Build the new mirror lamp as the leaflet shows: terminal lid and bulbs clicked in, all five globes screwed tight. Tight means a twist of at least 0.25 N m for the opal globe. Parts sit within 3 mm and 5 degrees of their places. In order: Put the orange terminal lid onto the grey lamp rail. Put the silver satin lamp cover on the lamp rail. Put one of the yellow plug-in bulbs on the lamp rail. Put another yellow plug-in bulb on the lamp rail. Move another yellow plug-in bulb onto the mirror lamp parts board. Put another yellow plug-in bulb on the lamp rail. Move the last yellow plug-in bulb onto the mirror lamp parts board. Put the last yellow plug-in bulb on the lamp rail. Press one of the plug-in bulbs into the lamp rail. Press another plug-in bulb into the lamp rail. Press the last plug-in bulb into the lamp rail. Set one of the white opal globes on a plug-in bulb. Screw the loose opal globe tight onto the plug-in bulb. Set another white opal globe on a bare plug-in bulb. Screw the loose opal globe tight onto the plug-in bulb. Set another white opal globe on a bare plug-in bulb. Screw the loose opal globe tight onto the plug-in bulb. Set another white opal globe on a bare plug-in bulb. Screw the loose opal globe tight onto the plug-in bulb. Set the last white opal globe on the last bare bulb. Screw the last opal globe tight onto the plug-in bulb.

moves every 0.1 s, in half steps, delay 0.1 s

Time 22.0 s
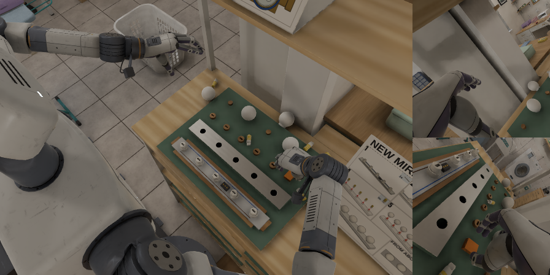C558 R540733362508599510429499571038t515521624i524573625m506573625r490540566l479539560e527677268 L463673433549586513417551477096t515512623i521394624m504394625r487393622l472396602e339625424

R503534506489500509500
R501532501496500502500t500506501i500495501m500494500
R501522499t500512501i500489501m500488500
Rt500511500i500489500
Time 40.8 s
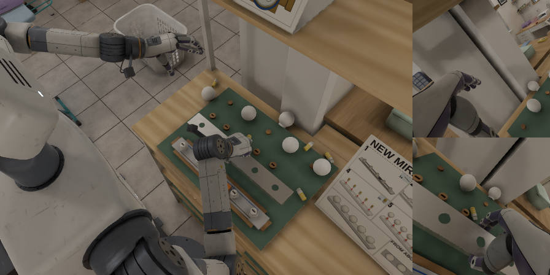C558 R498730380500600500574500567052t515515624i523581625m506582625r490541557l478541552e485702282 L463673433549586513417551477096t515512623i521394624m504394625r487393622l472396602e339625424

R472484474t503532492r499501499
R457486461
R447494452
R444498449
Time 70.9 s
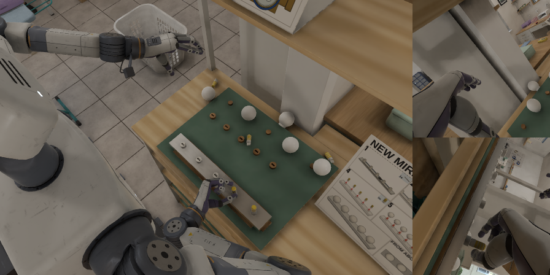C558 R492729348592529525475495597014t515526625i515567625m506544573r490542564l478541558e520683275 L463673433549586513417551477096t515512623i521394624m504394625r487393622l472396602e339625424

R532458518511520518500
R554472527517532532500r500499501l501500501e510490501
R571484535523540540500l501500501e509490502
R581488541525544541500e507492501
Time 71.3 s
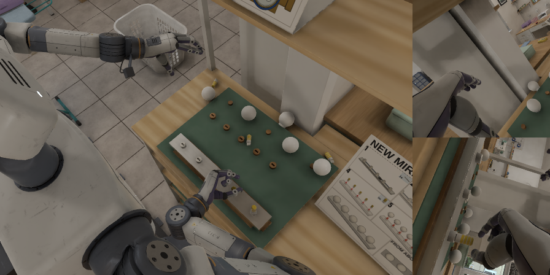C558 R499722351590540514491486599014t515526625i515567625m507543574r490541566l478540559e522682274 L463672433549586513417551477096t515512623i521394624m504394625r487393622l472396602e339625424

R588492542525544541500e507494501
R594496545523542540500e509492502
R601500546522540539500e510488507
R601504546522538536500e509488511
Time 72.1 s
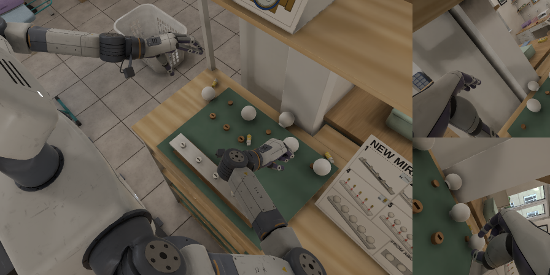C558 R538724369554583489560471575014t515526625i515567625m507543574r490540566l479540559e526678277 L463673433549586513417551477096t515512623i521394624m504394625r487393622l472396602e339625424

R603512544522536536500e500492538
R603516544523538537500e498490547
R598522540523542540500e496490555
R594524536523542540500e493486561
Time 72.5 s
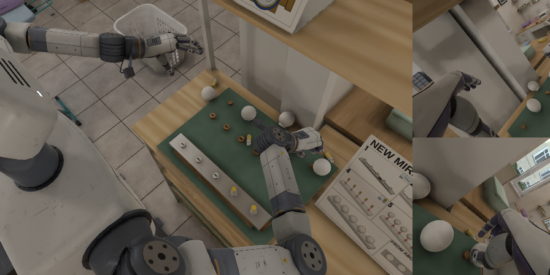C558 R559727378528596492584480550014t515526625i515567625m507543574r490540566l479540559e526675286 L463673433549586513417551477096t515512623i521394624m504394625r487393622l472396602e339625424

R578524530520536534500e492484560
R559520524517528526500e494482551
R533512514511516515500e495488533
R514504505
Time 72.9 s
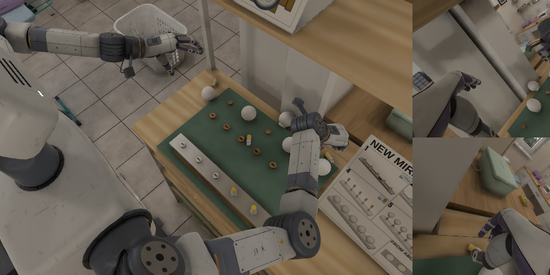C558 R575732385501600503597498524014t515526625i515567625m507543574r490540566l479540559e525672298 L463673433549586513417551477096t515512623i521394624m504394625r487393622l472396602e339625424

hold
hold
R500504500
R500524500
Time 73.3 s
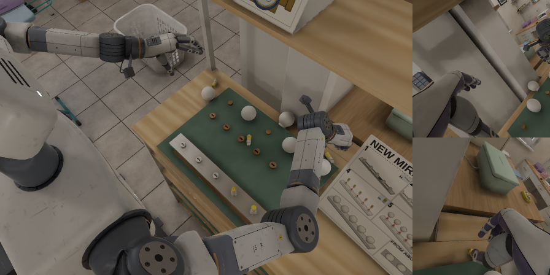C558 R577732386499600505598500521014t515526625i515567625m507543574r490540566l479540559e524671300 L463672433549586513417551477096t515512623i521394624m504394625r487393622l472396602e339625424

R499542501
R499546501
R499538501
R500530500
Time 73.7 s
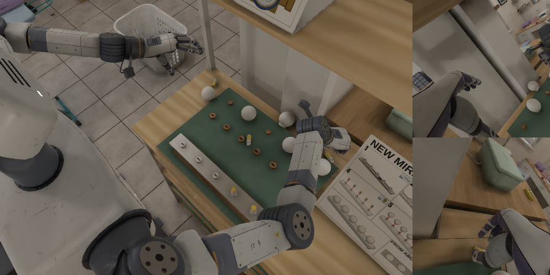C558 R576739386499600505598500521014t515526625i515567625m507543574r490540566l479540559e522673302 L463673433549586513417551477096t515512623i521394624m504394625r487393622l472396602e339625424

R503524500
R508514500
R513504498
R515500498
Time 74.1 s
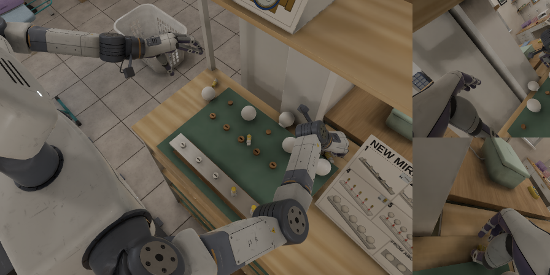C558 R577744386499600505598500522014t515526625i515567625m507543574r490540566l479540559e520673305 L463673433549586513417551477096t515512623i521394624m504394625r487393622l472396602e339625424

R515500498
R517500499
R513500501
R507500501
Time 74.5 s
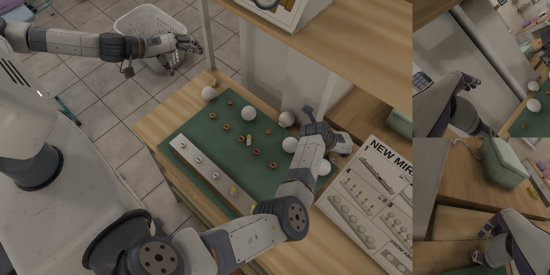C558 R581744386499600505598500521014t515526625i515567625m507543574r490540566l479540559e520672306 L463672433549586513417551477096t515512623i521394624m504394625r487393622l472396602e339625424

hold
hold
hold
hold
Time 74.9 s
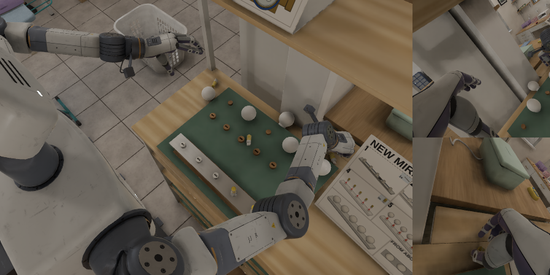C558 R581744386499600505598500522014t515526625i515567625m507543574r490540566l479540559e520671307 L463673433549586513417551477096t515512623i521394624m504394625r487393622l472396602e339625424

hold
R495500493503508500500
R491500486504514501500
R489500482504514501500
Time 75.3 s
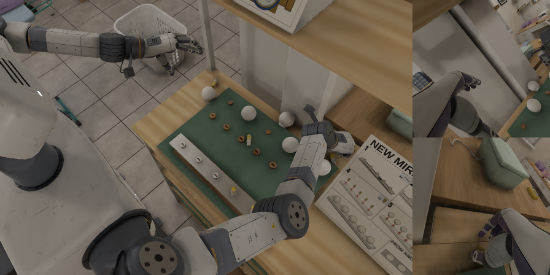C558 R581744385499600506598500520014t515526625i515567625m507543574r490540566l479540559e520672306 L463673433549586513417551477096t515512623i521394624m504394625r487393622l472396602e339625424

R495500482504512498500
R498500487503508500500
hold
hold
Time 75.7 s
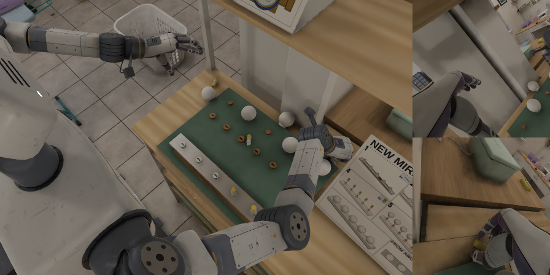C558 R580744382500600509599499511014t515526625i515567625m507543574r490540566l479540559e521674302 L463672433549586513417551477096t515512623i521394624m504394625r487393622l472396602e339625424

hold
R503502497496504499500
R504504493493508499500
R501502496494508500500
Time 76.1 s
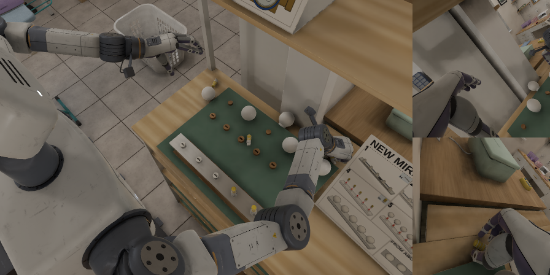C558 R580744382499600509599500511014t515526625i515567625m507543574r490540566l479540559e521674302 L463673433549586513417551477096t515512623i521394624m504394625r487393622l472396602e339625424

hold
hold
hold
Rt500506500i500495500
hold
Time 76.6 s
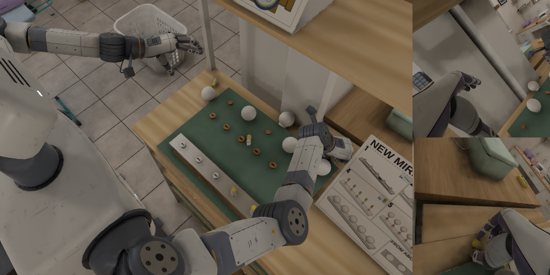C558 R580744381500600505600500506014t515526625i515567625m507543574r490540566l479540559e520674304 L463673433549586513417551477096t515512623i521394624m504394625r487393622l472396602e339625424

Rt500506500i500495500
Rt501505500i501494500
Rt500505500
Rt501504499i501496499m500500499
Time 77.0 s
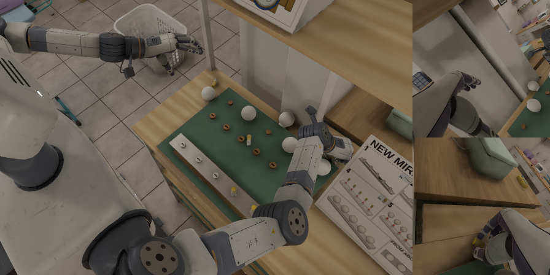C558 R580744381500600505600500506005t515533625i515561626m507544574r490540566l479540559e520673304 L463673433549586513417551477096t515512623i521394624m504394625r487393622l472396602e339625424

Rt501508497i501492497m500500497r500500498l500500498
Rt501513495i502487495r500500497
R500494500m500500497l500500497
R500480500t501513496m500500497r500500497
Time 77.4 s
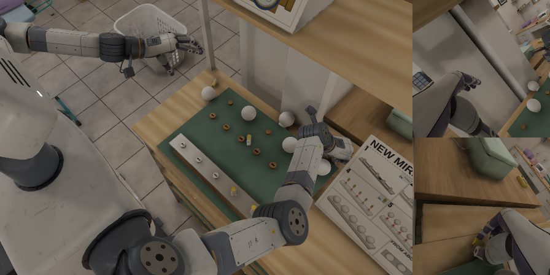C558 R580744381500600505600500506002t515534624i516559625m507544572r490540565l479540558e520674304 L463673433549586513417551477096t515512623i521394624m504394625r487393622l472396602e339625424

R500468500m500500497r500500497l501501498
R500464500m500500497l501501498
R500464500m500500497r499500497l500501498e516490488
R503468500
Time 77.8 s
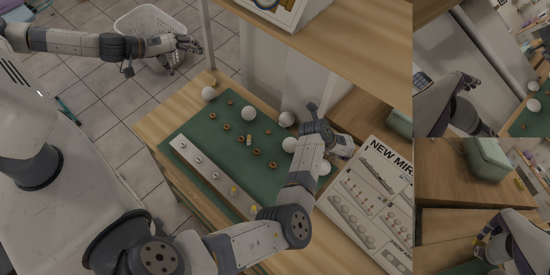C558 R580739381500600505600500506002t515535624i516559625m507544569r491540561l479540555e522673302 L463672433549586513417551477096t515512623i521394624m504394625r487393622l472396602e339625424

R501476501m500500497r500500497l500500498
hold
Rm500500497r500501498l500501498
hold
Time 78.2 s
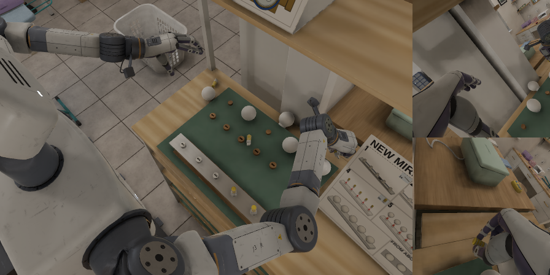C558 R580734381500600505600500506002t515535624i516559625m507544565r490540558l479541553e524672300 L463673433549586513417551477096t515512623i521394624m504394625r487393622l472396602e339625424

R500500500
R489494501500498500500m500501499r500501499l500500499
R467482500500494500500
R442470499500490500500
R419462500500488500500r500501499
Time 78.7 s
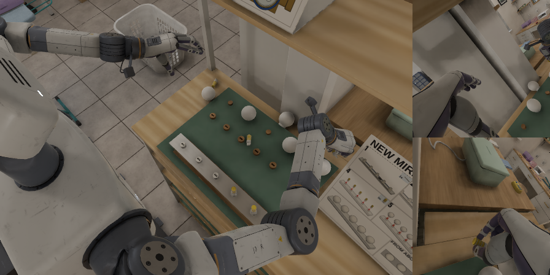C558 R577732381500600505600500508002t515535624i516559625m507545563r490542557l478542551e524673298 L463673433549586513417551477096t515512623i521394624m504394625r487393622l472396602e339625424

R404462502500486500500
R395472502500486500500
R393484503499486501500e491518481
R390494503500488503500e487518488
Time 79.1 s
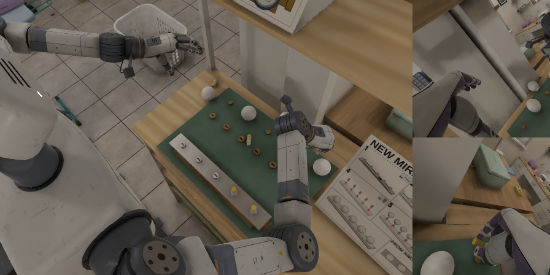C558 R558725381500600506598499517002t515535624i516559625m507545563r490543556l478542551e523677291 L463672433549586513417551477096t515512623i521394624m504394625r487393622l472396602e339625424

R390500503500488503500e481522494
R387502503499488501500e474524498
R388504501500488500500e473524503
R390506503500488500500
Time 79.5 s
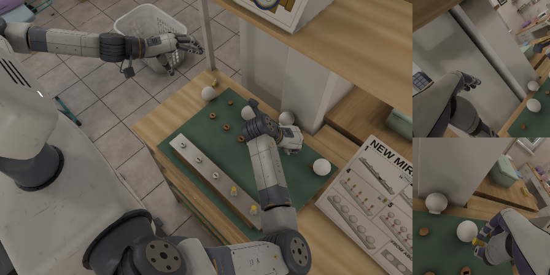C558 R535724382499600506596500526002t515535624i516559625m507545563r490543556l478542551e519681289 L463673433549586513417551477096t515512623i521394624m504394625r487393622l472396602e339625424

R391516501499488501500
R395528502500490503500
R407538502501490501500
R418540501500490500500e468520506
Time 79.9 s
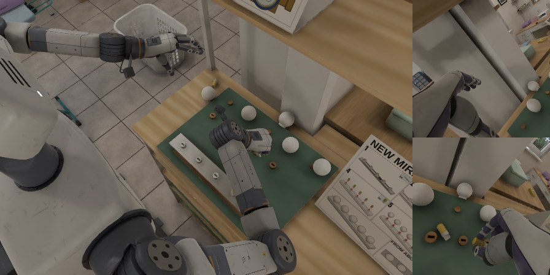C558 R512728382498600506594500534002t515535624i516559625m507545563r490543556l478542551e512687290 L463673433549586513417551477096t515512623i521394624m504394625r487393622l472396602e339625424

R439536502e476514505
R467528500500496500500
R483526501
R494524500
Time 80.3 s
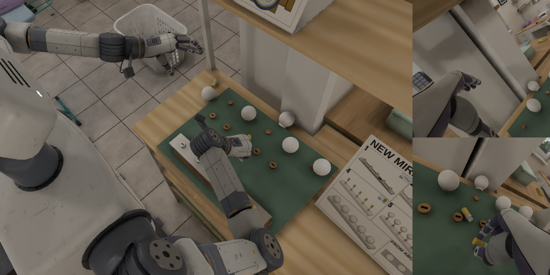C558 R499735383498600506592500539002t515535624i516559625m507545563r490543556l478542551e506691291 L463673433549586513417551477096t515512623i521394624m504394625r487393622l472396602e339625424

R499522499
R500520500
R500518500
hold
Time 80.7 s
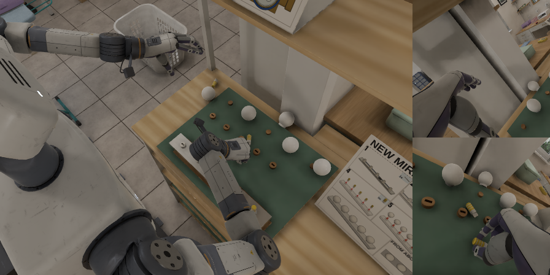C558 R498740383498600506592500539002t515535624i516559625m507545563r490543556l478542551e505692291 L463673433549586513417551477096t515512623i521394624m504394625r487393622l472396602e339625424

hold
Rt503512496
hold
Lm500501500
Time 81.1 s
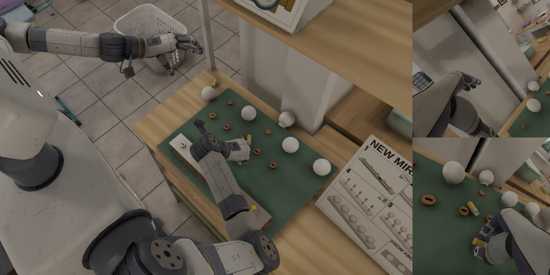C558 R498741383498600506592500539002t515535624i516559625m507545563r490543556l478542551e504692291 L463673433549586513417551477096t515512623i521394624m504394625r487393622l472396602e339625424

Li498500500m500515500r500508501l500501501
Li496500500m500547485r500538496l502520507
Li495500500m501555465r502563471l505552499
Lm502543453r502554450l507563471
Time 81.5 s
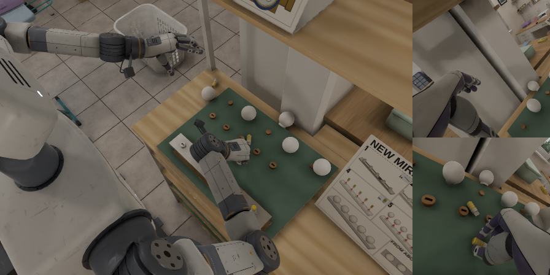C558 R498741383498600506592500539002t516535624i516559625m507545563r490543556l478542551e504692291 L463673433549586513417551477093t515512623i519394624m504413624r487406623l472400605e339625424

Li498500500m502518464r503528451l505542452
Lr501505472
Lm501501494l500500484
Lr500499497l501500498
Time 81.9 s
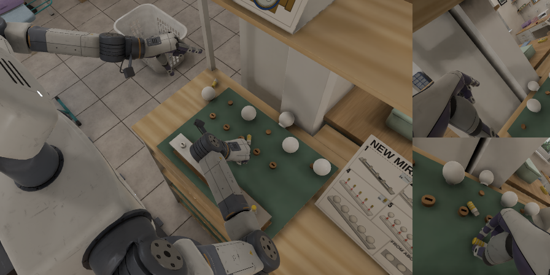C558 R498741383498600506592500539002t516535624i516559625m507545563r490543556l478542551e504692291 L463673433549586513417551477072t515512623i516395624m506456576r490460569l478462565e339625424

Rt500506498i501494498 Lt500489501i500511501r500500499l501500497
Rt499500500i500499500 Lr500500499
Rt500498500i500502500 Lt500486501i500514501
Rt500496500i499504500 Lt500488500i500513500
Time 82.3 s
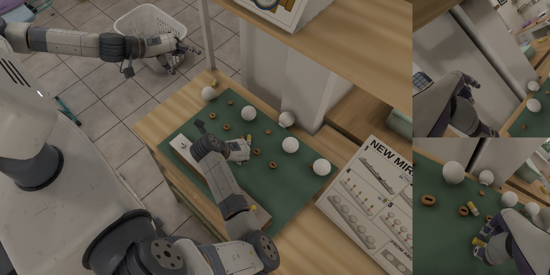C558 R498741383498600506592500539003t516534624i516560625m507545563r490543556l478542551e504692291 L463673433549586513417551477059t515504624i516404625m507456574r490460566l479461560e339625424

Rt500494500i499506500m500500502r500499502l500499501 Lt500487500i500513500
Ri499506500m500500504r500497503l501497503 Lt500487500i500512500
Rm500499504r500498506l501498505 Lt500488500i500512500
Ri500501500m499499507r500499504 Lt500490500i500512500
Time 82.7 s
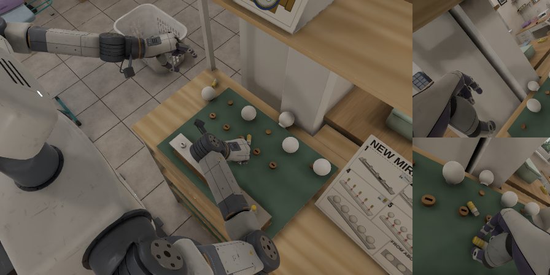C558 R498741383498600506592500539012t515528624i515565626m507545565r490541558l478540552e504692291 L463673433549586513417551477037t515489624i516419625m507456574r490460566l479461560e339625424

Rr500500503l500500502 Lt500491500i500511500
Rm499501504r500500502l500500502 Lt500491500i500505500
Rm500500502r500500502 Lt500497499i500505499
Rm500500502r500500502 Lt502478494i503523493m500500498r500500498l500500498
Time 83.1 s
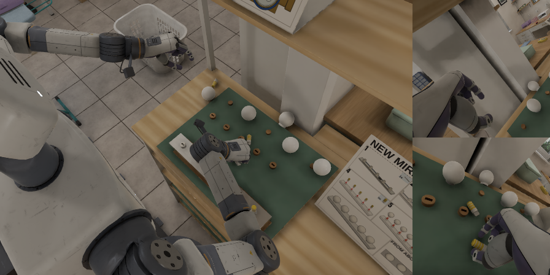C558 R498741383498600506592500539013t515527624i515567626m506544571r490540562l478539556e504692291 L463673433549586513417551477018t515477625i516432625m507456574r490460566l479461560e339625424

Rr500500502l500500502 Lt500493498i500507498m500500499r500500499l500500499
Rm500500502r500500502 Lt502478493i503520493m500500498r500500498l500499498
L505510494496500502500t499509503i498486504m500500501r500500501l500500501
Rr500500501l501500501 L515526481490500505500i498487504
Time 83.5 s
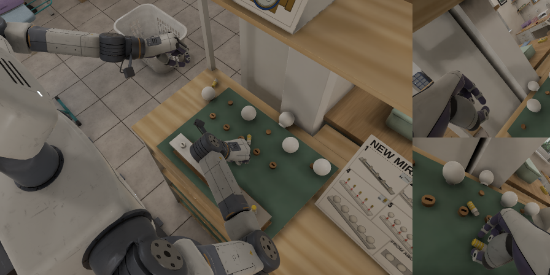C558 R498741383498600506592500539013t515527624i515567626m506544573r490540565l478539558e504692291 L463673433549586513417551477000t516463621i517446622m507456573r490460565l479461558e339625424

L528544466485500508500
L539560454479502511500
R500492500 L544572448475502513500
R500480500 L547576445474500511500t500501500
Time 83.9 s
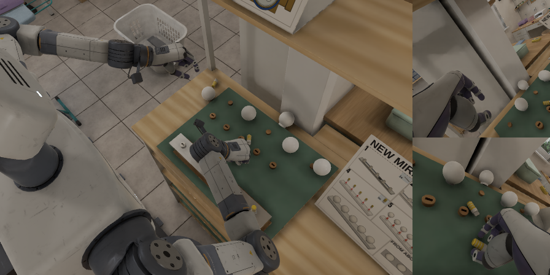C558 R498741383498600506592500539013t515527624i515567626m506544574r490540566l479539559e504692291 L468681426545589504414544473012t515472624i515434626m507456574r490460566l479461559e346630428

R507468493501498499500 L547576442474500511500
R516458479503496497500 L547574442475502513500
R530460457505492494500e542484454 L545576444474502514500
R548468433507486490500e556478421 L547576442472502513500e573544509
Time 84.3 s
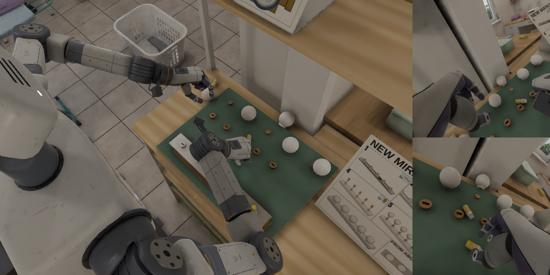C558 R499735381499600507591498540013t515527624i515567626m506544574r490540566l479539559e507691289 L477697414536592486411530466013t515473624i515434626m507456574r490460566l479461559e360642432

R560476416508484485500e559470397 L547576442472500513500e574544505
R564478412508482485500 L547576442475500513500e575546498
R564478412508482485500 L545574444475500513500
R565478410508482485500 L543574447475502513500
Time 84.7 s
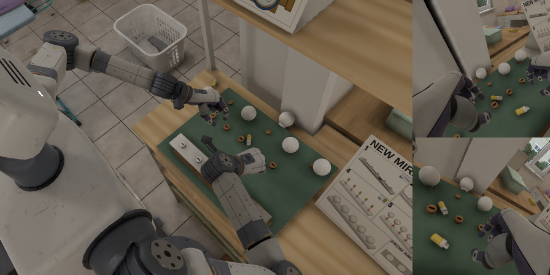C558 R511729365507599513586487550013t515527624i515567626m506544574r490540566l479539559e518685269 L487713401527591467408514463013t515473624i515434626m507456574r490460566l479461559e375651433

R564478412511482485500 L537562456478502510500
R564478412511482485500e528420380 L528546466485500508500
R562480411509482487500e521410387 L516528479492500503500
R564478412508480485500e512404392 L507512490
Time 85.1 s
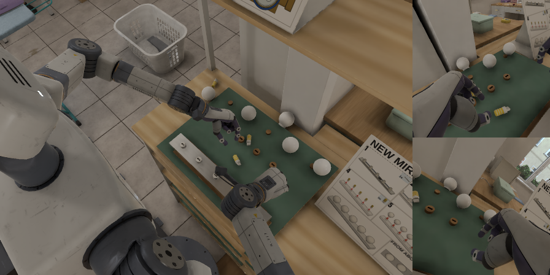C558 R525724347516597521576475559013t515527624i515567626m506544574r490540566l479539559e525671243 L495727391520586453407501462013t515473624i515434626m507456574r490460566l479461559e388658431

R564478412509480484500e499400400 L500502500500500500500
R564478412511482485500e491398411
R562480413509484487500
R562480416509484487500
